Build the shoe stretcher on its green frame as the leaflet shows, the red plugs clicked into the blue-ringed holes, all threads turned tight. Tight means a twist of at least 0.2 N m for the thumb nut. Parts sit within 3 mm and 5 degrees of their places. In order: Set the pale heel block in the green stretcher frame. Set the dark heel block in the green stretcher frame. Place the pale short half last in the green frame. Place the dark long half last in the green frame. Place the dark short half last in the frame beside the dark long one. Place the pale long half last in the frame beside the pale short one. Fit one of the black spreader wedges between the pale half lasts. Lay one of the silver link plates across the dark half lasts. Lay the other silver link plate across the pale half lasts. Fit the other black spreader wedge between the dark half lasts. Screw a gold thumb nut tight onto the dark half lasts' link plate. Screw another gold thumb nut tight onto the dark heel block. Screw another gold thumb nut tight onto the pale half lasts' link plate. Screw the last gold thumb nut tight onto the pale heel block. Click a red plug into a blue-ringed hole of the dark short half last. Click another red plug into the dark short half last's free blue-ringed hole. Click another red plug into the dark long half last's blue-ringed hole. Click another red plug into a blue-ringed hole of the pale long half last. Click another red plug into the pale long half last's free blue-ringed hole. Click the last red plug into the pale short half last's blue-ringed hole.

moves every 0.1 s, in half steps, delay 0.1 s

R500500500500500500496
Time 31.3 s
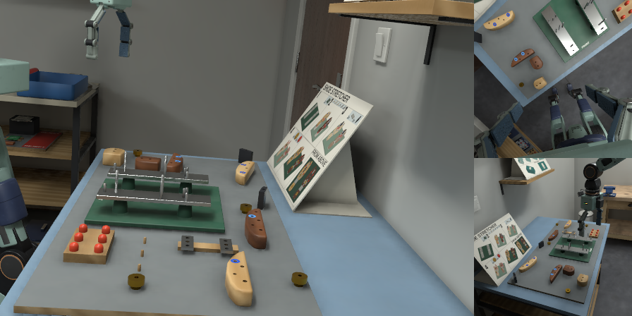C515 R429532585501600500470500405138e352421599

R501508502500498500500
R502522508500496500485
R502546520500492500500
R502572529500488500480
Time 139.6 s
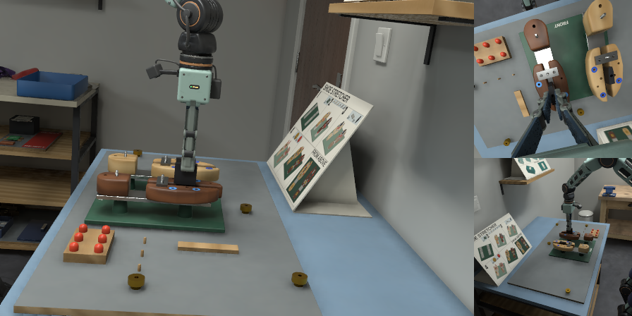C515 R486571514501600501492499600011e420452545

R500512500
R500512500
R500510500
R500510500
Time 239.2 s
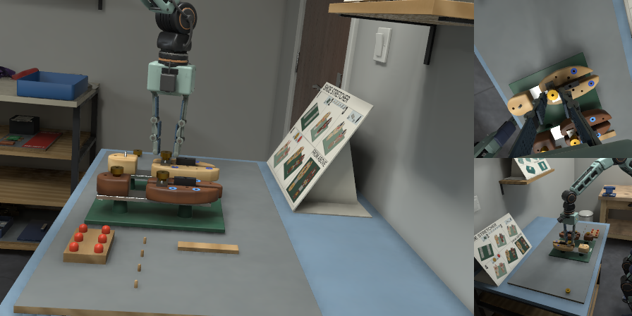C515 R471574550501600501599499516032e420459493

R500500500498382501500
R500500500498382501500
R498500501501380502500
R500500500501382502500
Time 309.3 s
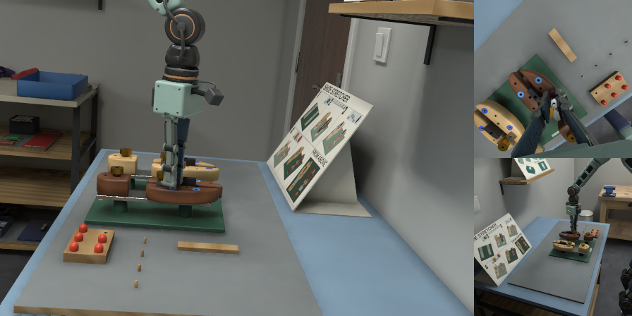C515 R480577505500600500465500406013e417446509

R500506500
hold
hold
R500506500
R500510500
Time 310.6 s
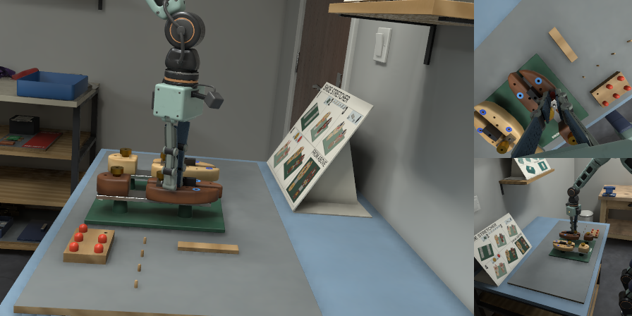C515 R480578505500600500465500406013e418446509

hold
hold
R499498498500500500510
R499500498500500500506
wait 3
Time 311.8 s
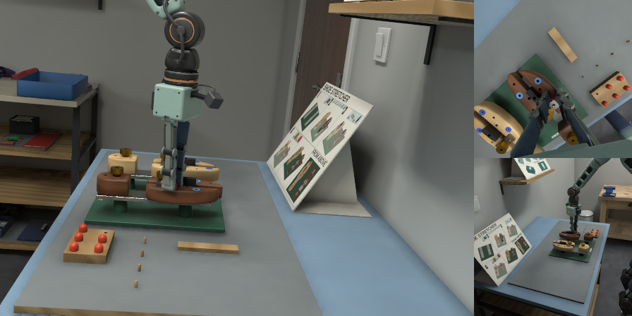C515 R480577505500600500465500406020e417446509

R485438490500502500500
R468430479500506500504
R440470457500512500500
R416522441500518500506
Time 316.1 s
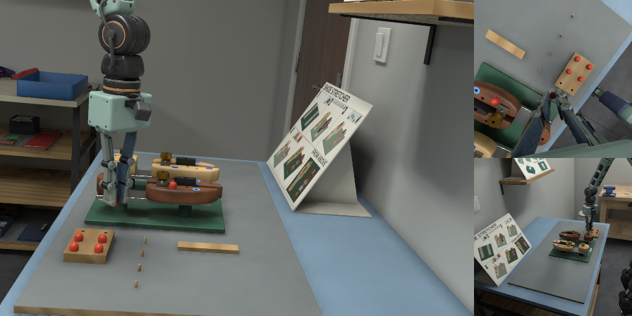C515 R461580489500600500437500422013e412440505

R595460553499510498500
R592462552500510500500e521526539
R582474546502508499500
R569486540501506497500
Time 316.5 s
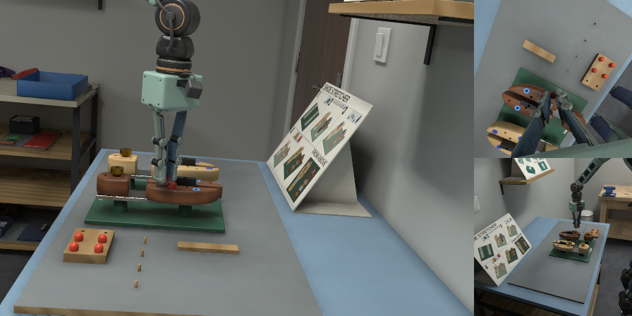C515 R481571501500600500431500427013e416446513

R551502527501506497500
R534514520
R517520511
R506518503
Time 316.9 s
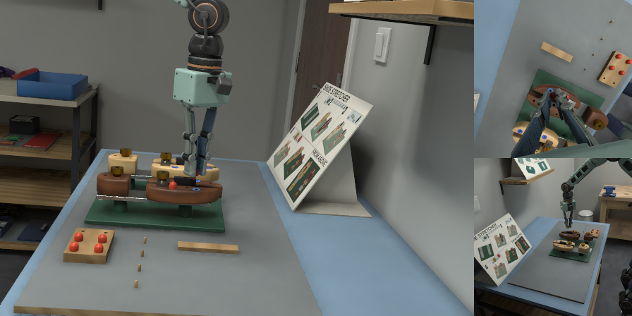C515 R491572507501600500429501430013e421451515

R502512499
hold
R500502500
hold
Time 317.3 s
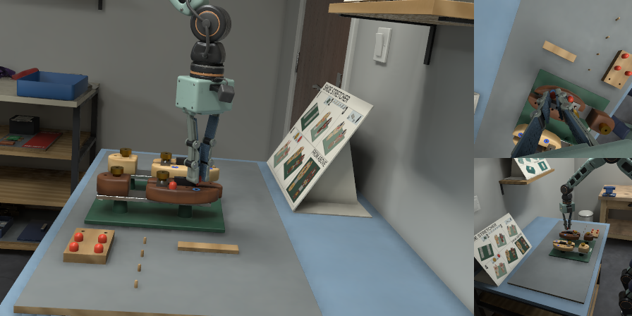C515 R492574507501600500429501430013e421452515

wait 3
R500502500
R498506501
R498508501
R498508501
R497508499
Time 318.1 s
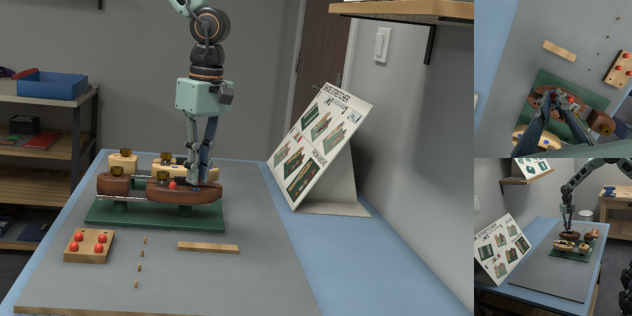C515 R491576507501600500429501430013e422452515

R499510498
R500510500
R501512502
R500510500
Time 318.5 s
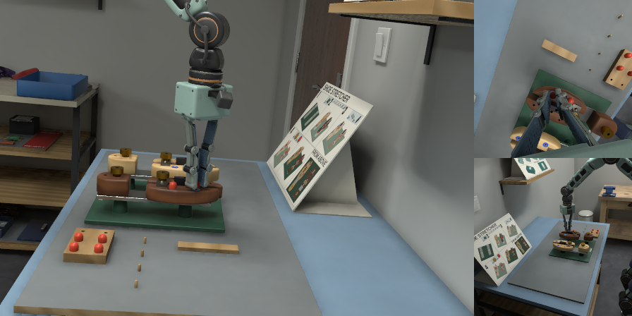C515 R491578507501600500429501430013e423453515

hold
R500500500
hold
hold
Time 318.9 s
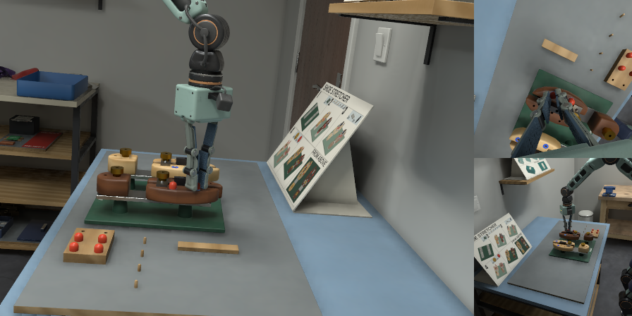C515 R491578507501600500429501430013e423453515

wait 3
R500506500
R500510500
R500516500
R500520500
R500522500
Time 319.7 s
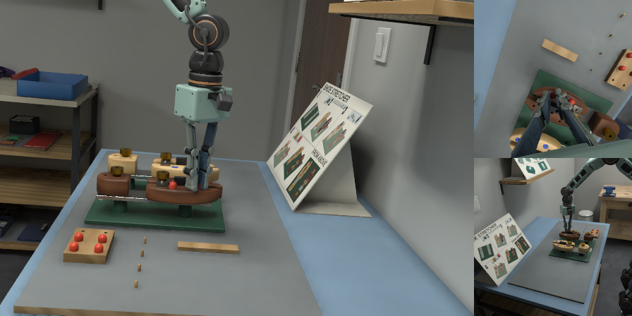C515 R491579507502600500429501430013e423454515

hold
R500514500
R500506500
R498502501
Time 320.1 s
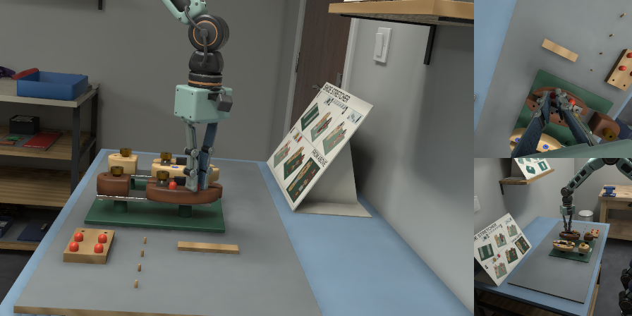C515 R491579507501600500429501430013e423454515

R500498500
hold
hold
R500498500500500500510
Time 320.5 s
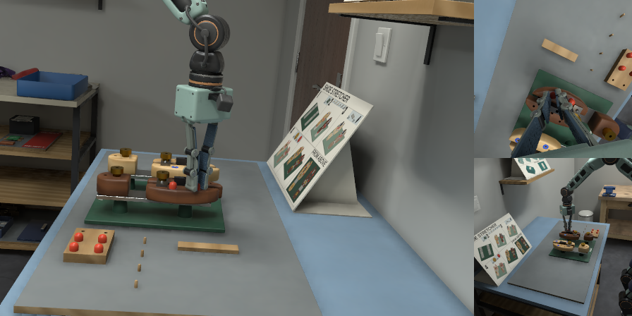C515 R491579507501600500429501430013e423454515

R500500500500500500506
hold
hold
hold
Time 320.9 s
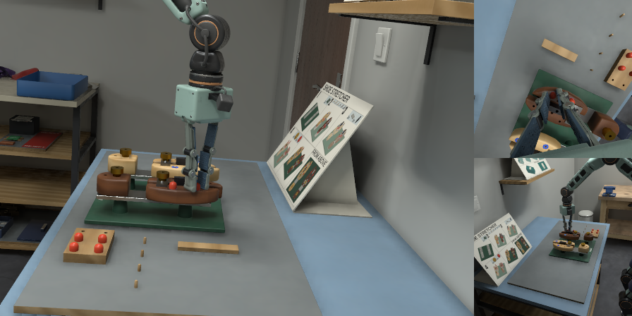C515 R491579507501600500429501430020e423454515

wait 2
R500484500
R495468496500500500503
R472460474
R447468449500500500504
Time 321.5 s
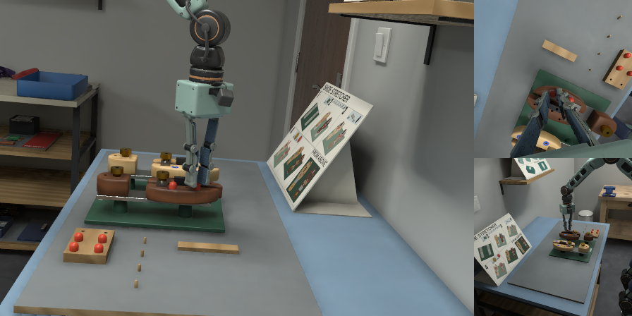C515 R490574507501600500429501429023e420449514

R429494429
R419522419
R412536414
R413536415501500502504
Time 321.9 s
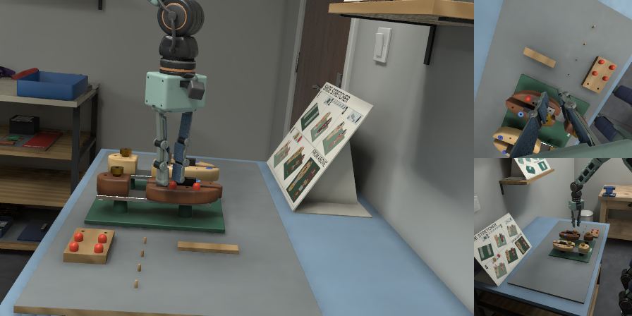C515 R475575490502600500429501430024e414442505

R419532423
R431530433
R447528449
R463526466
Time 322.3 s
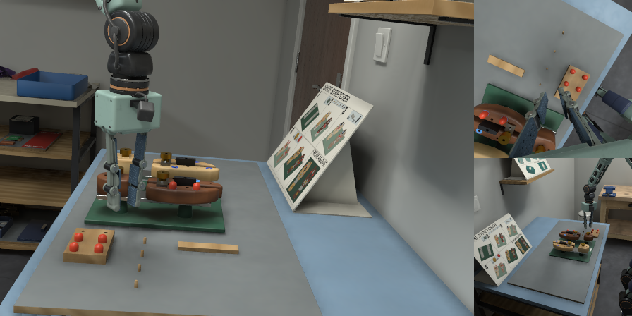C515 R459582474501600501429502430028e413440495

R478524480
R490520490
R496514497
R500506500
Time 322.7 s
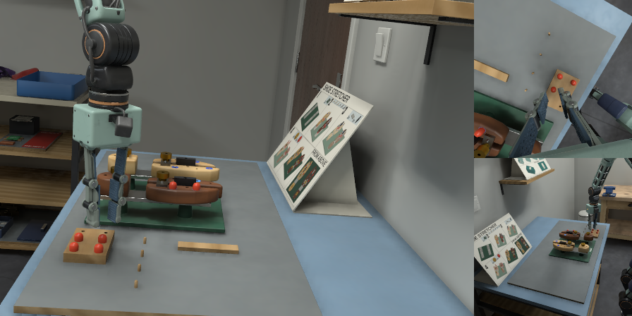C515 R455587470501600501429501430028e414442492

R502502499
hold
hold
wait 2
R500514500
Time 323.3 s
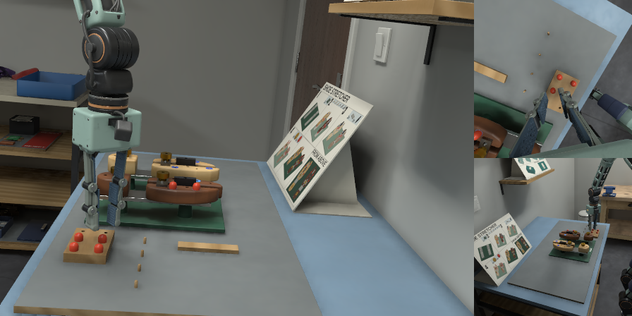C515 R455587470501600500429501430028e415442492

R502528499500500500496
R502530499
R501524497
R499514498
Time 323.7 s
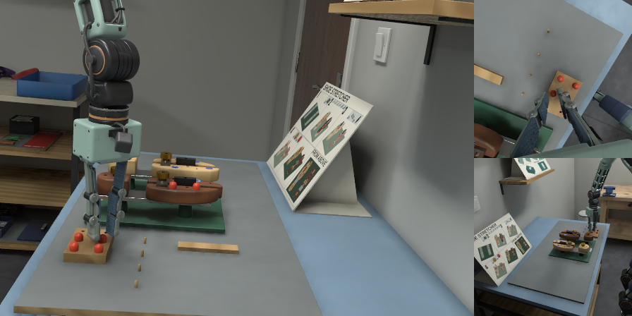C515 R455593470501600500429501430024e418446490

R500506500
R501502502
R500502500499500498476
hold
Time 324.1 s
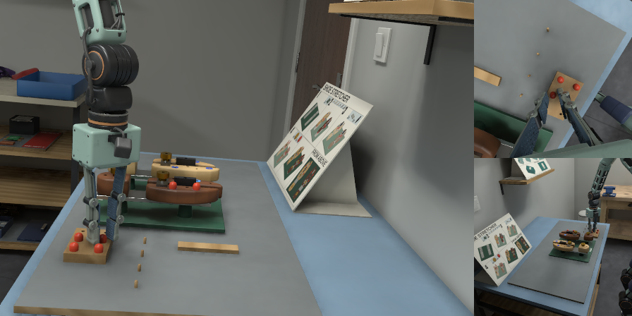C515 R455594470501600500429501430024e419446490

R500500500
hold
hold
hold
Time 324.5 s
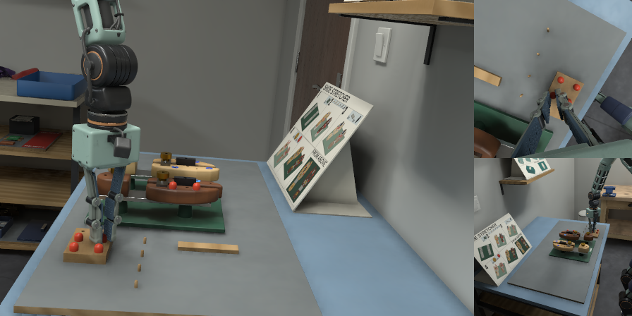C515 R455594470502600500429501430014e419446490

hold
hold
R500484500
R502466504500502500500
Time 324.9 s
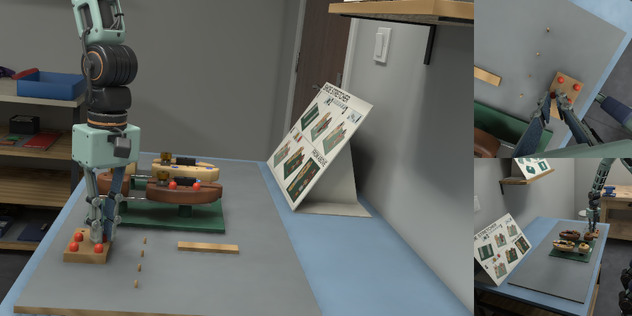C515 R455593470502600500429501430013e418446490

R512442518500506500500
R525426537499510503500
R545428562499514503500
R562440585498520501500
